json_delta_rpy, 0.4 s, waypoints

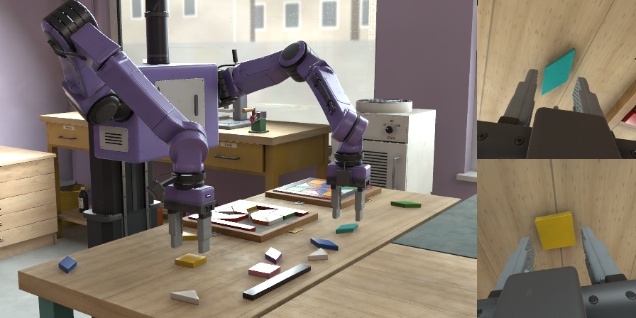R 441 -326 43, 0 0 -100, 100 7 0, 60. L 594 77 43, 0 0 -100, -98 -18 0, 46. Base. Camera 1298 -1292 445, -59 79 -17, 80 60 -1

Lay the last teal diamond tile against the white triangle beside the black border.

{"right": {"position": {"x": 0.0, "y": 0.1, "z": -0.1}}, "left": {"position": {"x": 0.7, "y": -0.3, "z": -20.6}, "rotation": {"roll": 0.0, "pitch": 0.0, "yaw": -0.1}}, "base": {"forward": 0.1, "left": 0.0, "turn_left": 0.0}}
